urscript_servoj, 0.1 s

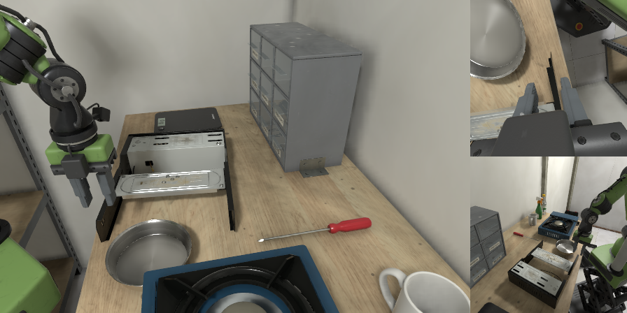R joints -53 19 33 125 13 37 128, 89 311 962, 0 2 -100, -79 -62 -1, 34. Torso joints 192. Camera 563 84 1335, -48 69 -54, 83 56 -2
servoj([-0.9189, 0.3317, 0.5753, 2.1815, 0.2228, 0.6453, 2.2327])
rq_move(162)
set_torso([0.192])

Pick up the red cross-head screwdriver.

servoj([-0.8757, 0.2944, 0.5675, 2.1306, 0.1960, 0.6560, 2.2841])
